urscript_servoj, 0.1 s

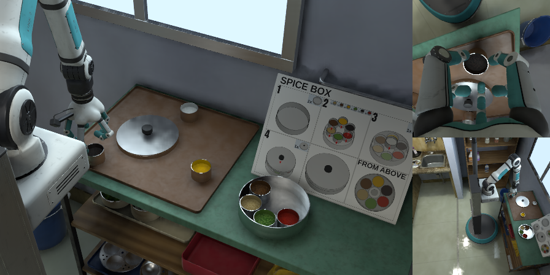R joints -18 45 121 0 14 2, 454 126 77, 0 0 -100, 96 28 0, 57, tips 0 -47 146, 33 -10 146, 16 22 108, -20 28 146, -26 -8 108. Torso joints 861. Base. Camera -487 -674 1101, 69 31 -65, 41 -91 0
servoj([-0.3079, 0.7795, 2.1172, -0.0010, 0.2409, 0.0270])
rq_move(163)
set_thumb([0.000, -0.047, 0.146])
set_index([0.033, -0.010, 0.146])
set_middle([0.016, 0.022, 0.108])
set_ring([-0.020, 0.028, 0.146])
set_little([-0.026, -0.008, 0.108])
set_torso([0.861])
set_base([0.000, 0.000, 0.0000])

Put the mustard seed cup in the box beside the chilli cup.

servoj([-0.3061, 0.7871, 2.1155, -0.0019, 0.2350, 0.0263])
rq_move(164)
